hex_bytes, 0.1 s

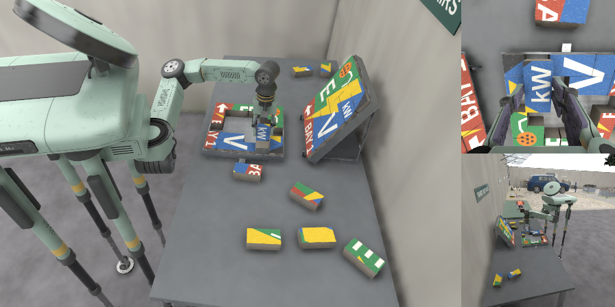R 115 749 883, 1 100 1, -99 1 13, 51. Base. Camera 858, -1 71 71, 100 2 0

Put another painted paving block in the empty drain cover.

8187EF819800800800A4A800800800
